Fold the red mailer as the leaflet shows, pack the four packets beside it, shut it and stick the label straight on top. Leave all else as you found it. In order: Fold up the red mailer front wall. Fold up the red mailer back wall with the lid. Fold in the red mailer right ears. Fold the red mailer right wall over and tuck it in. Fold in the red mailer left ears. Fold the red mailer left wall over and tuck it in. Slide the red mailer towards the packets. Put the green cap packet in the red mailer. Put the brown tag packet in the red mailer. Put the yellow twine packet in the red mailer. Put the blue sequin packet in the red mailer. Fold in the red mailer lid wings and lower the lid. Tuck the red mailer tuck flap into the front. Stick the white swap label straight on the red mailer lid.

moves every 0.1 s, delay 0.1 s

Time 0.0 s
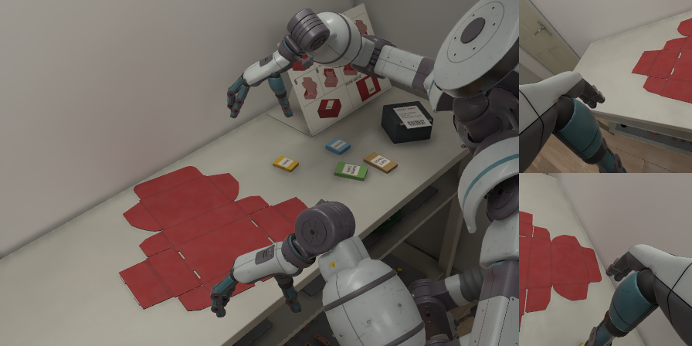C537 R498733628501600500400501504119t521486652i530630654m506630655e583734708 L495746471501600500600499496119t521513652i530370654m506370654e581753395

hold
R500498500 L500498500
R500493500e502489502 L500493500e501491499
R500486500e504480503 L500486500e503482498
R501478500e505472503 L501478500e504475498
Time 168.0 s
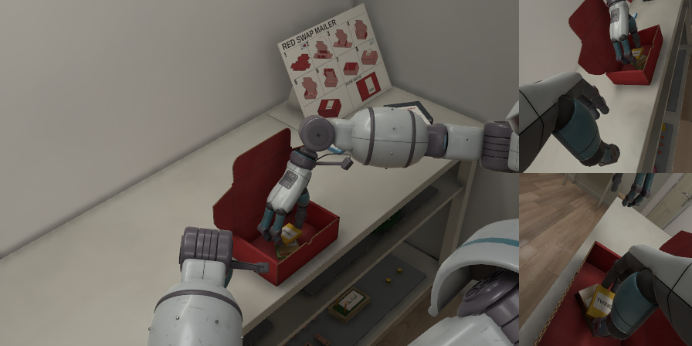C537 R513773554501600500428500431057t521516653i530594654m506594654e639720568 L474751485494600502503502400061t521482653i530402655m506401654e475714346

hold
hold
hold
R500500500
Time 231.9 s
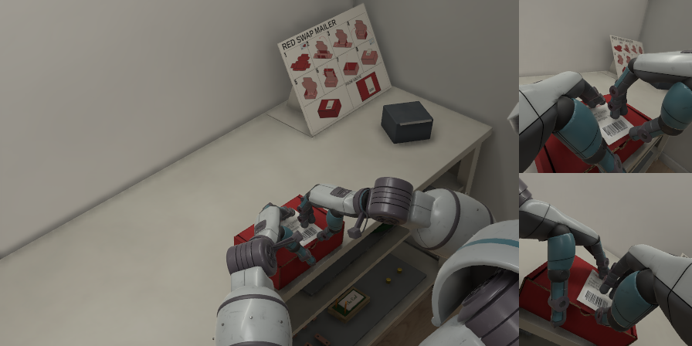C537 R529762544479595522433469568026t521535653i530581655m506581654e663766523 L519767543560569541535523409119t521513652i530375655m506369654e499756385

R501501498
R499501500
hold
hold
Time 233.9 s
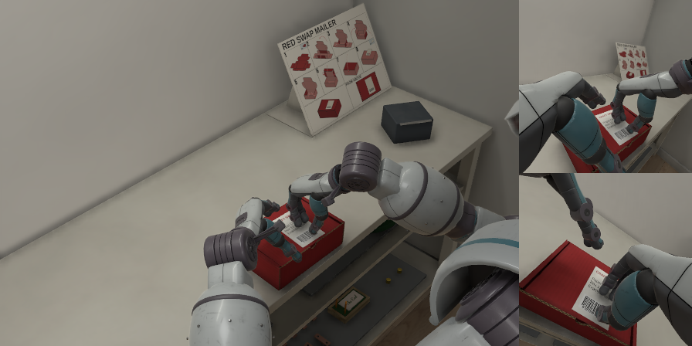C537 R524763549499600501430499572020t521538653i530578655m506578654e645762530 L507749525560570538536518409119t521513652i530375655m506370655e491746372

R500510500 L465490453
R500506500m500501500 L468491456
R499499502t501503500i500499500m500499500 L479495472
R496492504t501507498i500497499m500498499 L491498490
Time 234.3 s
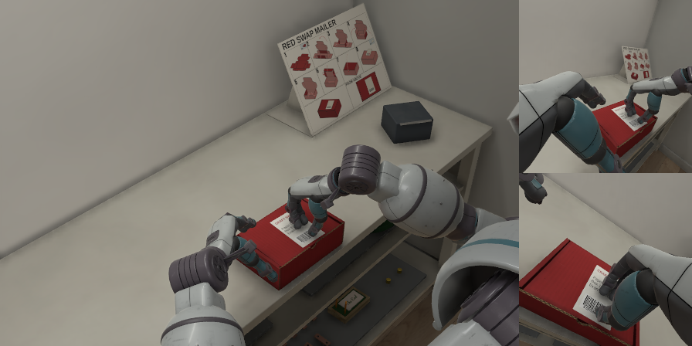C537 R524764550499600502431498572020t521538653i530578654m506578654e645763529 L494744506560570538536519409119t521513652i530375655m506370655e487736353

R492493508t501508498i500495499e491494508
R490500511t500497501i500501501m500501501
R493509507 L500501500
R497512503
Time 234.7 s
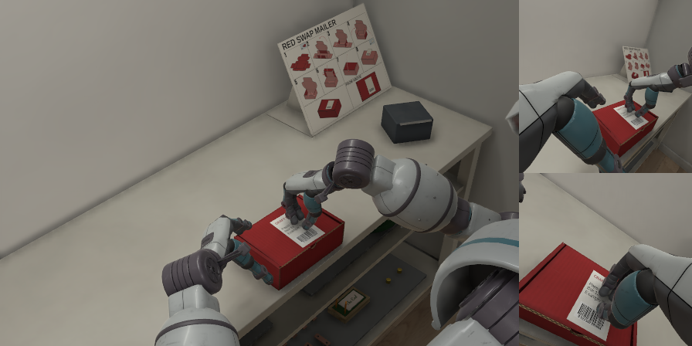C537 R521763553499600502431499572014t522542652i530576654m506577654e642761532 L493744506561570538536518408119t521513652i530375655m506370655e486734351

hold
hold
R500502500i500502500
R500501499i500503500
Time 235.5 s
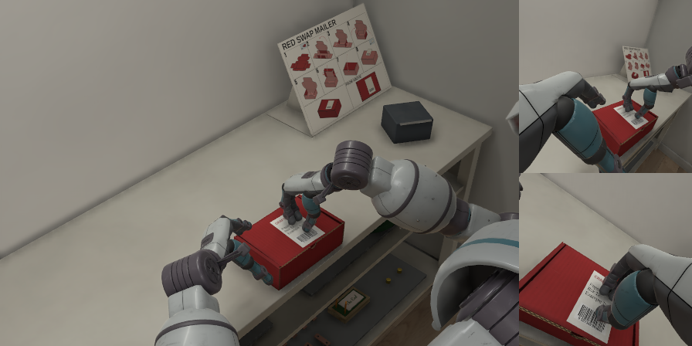C537 R520764553499600502431498572020t521538653i530579654m506578655e642761531 L493744506561570538536518408119t521513652i530375655m506370655e486734351

Rt500501500
Rt500501500
Ri501501500
Ri501500500
R500503500
R500506499 L500501500
R501502499499500500500
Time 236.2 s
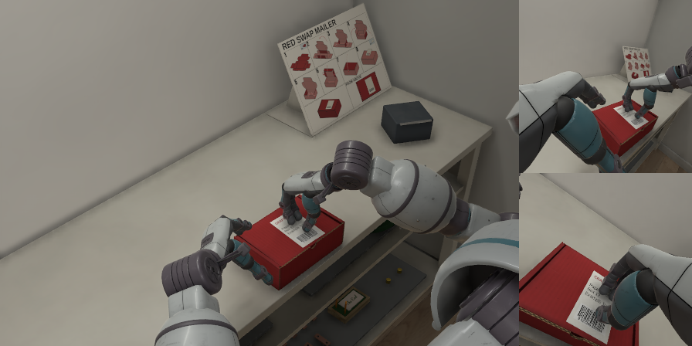C537 R520764553499600502431498572020t521538653i530579655m506578655e642761531 L493744506561570538536518408119t521513652i530375655m506370655e486734351

R501492499i499500501 L500501500500501500500
R500489499i499499500
R499490500
hold
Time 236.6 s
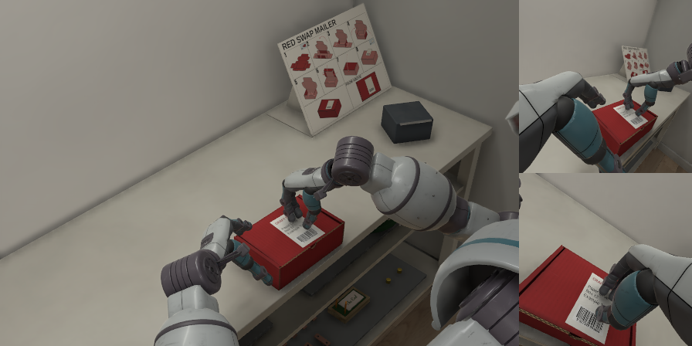C537 R520761553499600501431498572020t521538653i530579655m506578655e641761532 L493744506561570537535518408119t521513652i530375655m506370655e486735351

hold
hold
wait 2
R500500499
R501500499
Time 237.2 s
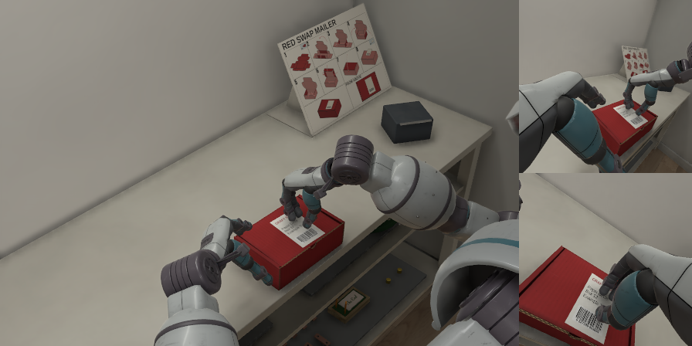C537 R520761553499600501431499572020t521538653i530578655m506578655e641761532 L493744506561570537535518408119t521513652i530375655m506370655e486734351

hold
hold
hold
R513483505502497503500t500498500i500502500m500502500
R528468512504495505500t500494500i500505500m500506500
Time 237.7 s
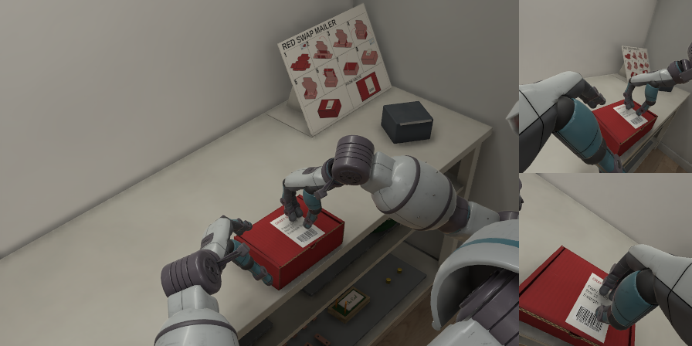C537 R521761553499600501431499572020t521538653i530578655m506578655e641761532 L493744506561570537535518408119t521513652i530375655m506370655e486734351

R543465521505494506500t500491500i500508500m500509500
R552475526505494506500t500489500i500510500m500511500
R556481530505494506500t500489500i500511500m500511500e574483512
R556482530505494506500t500489500i500512500m500511500
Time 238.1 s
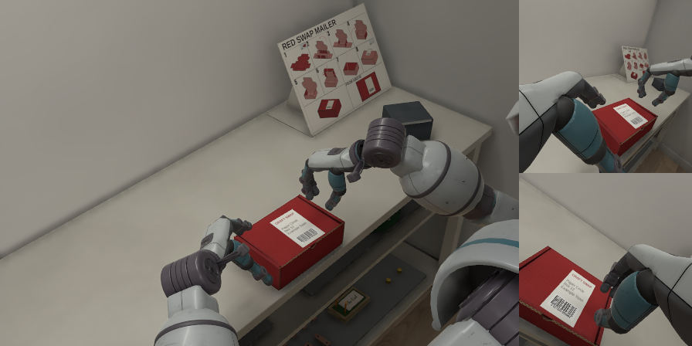C537 R535749560491599507426489566036t521530653i530586655m506587655e658757537 L493744506561570537535518408119t521513652i530375655m506370655e486734351

R555482530505494506500t500491500
R551484527505494506500
R533489518
R513496507
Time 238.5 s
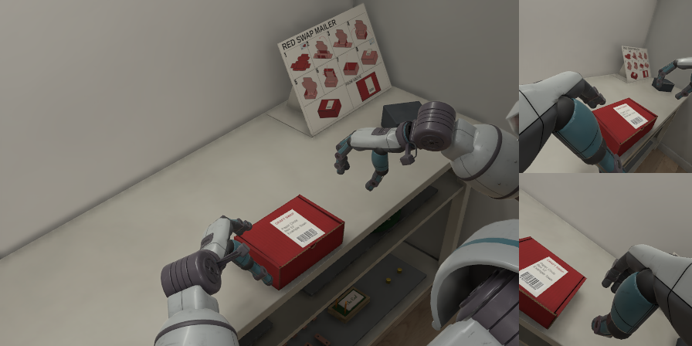C537 R557742572482597513422477558059t521518653i530598655m506597655e689748538 L493744506561570537535518408119t521513652i530375655m506370655e486734351

R500501501500500500500
hold
hold
hold
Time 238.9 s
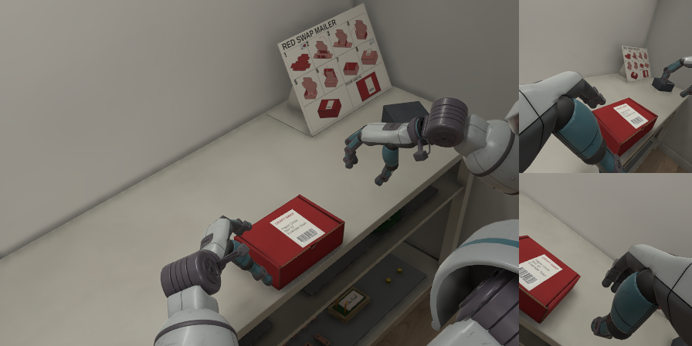C537 R560741573480597514421476557060t521518653i530598655m506598655e693746538 L493744506561570537535518408119t521513652i530375655m506370655e486734351

hold
hold
hold
hold
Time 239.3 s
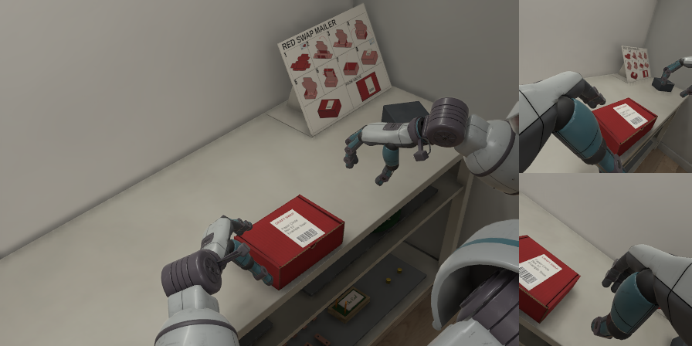C537 R560741573480597514421476557060t521518653i530598655m506598655e693746538 L493744506561570537535518408119t521513652i530375655m506370655e486734351

hold
hold
hold
hold
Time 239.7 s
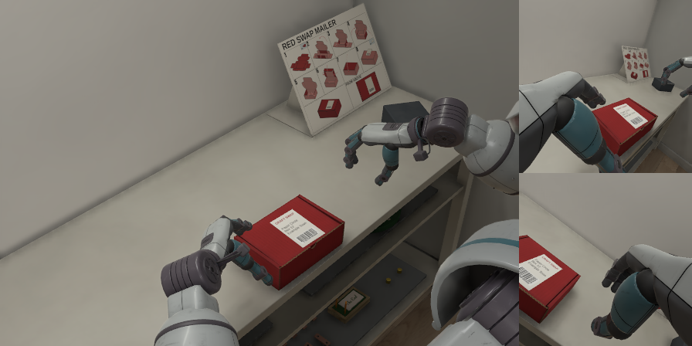C537 R560741573480597514421476557060t521518653i530598655m506598655e693746538 L493744506561570537535518408119t521513652i530375655m506370655e486734351

hold
hold
hold
hold
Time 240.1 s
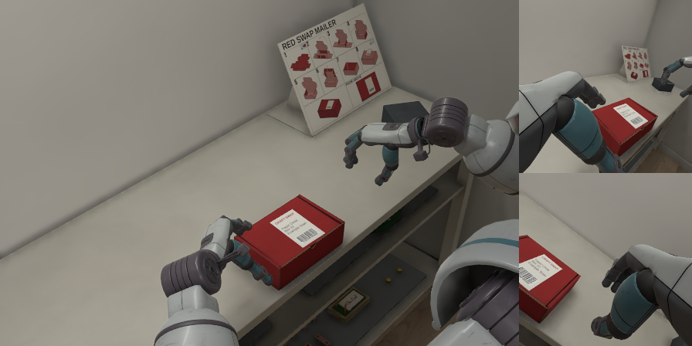C537 R560741573480597514421476557060t521518653i530598655m506598655e693746538 L493744506561570537535518408119t521513652i530375655m506370655e486734351

done
